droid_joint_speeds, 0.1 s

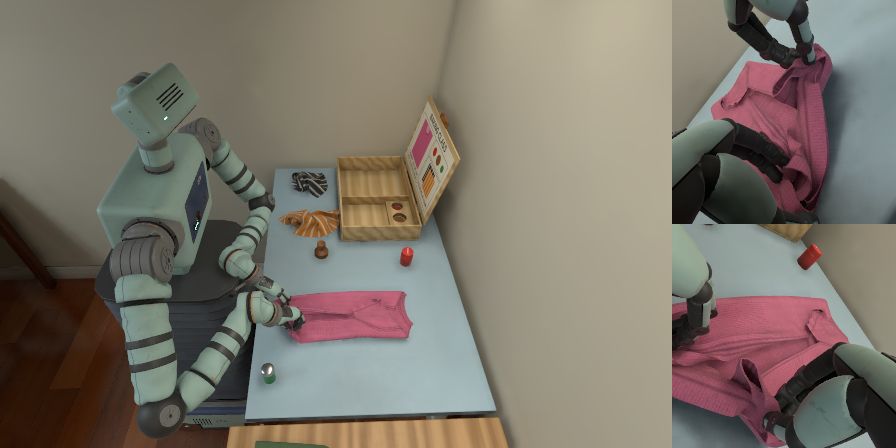R joints 12 55 -44 136 38 -78 68, 324 -178 48, 0 0 -100, 92 39 0, 0, tips 13 35 102, 16 48 104, 4 48 104. L joints 36 9 -84 111 31 -121 124, 267 -77 15, 7 -2 -100, -98 20 -7, 37, tips 13 -15 104, 18 -65 105, 3 -65 104. Torso joints 278. Base. Camera 421 -772 1042, 3 72 -70, 100 -2 2

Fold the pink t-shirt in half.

[0.00, 0.00, 0.00, 0.00, 0.00, 0.00, 0.00, 1.00, 0.000, 0.000, 0.000, 0.000, 0.000, 0.000, 0.000, 0.000, 0.000, 0.00, 0.00, 0.00, 0.00, 0.00, 0.00, 0.00, 0.62, 0.000, -0.057, -0.010, 0.000, 0.043, 0.000, 0.000, 0.022, -0.011, 0.000, 0.000, 0.000, 0.00]
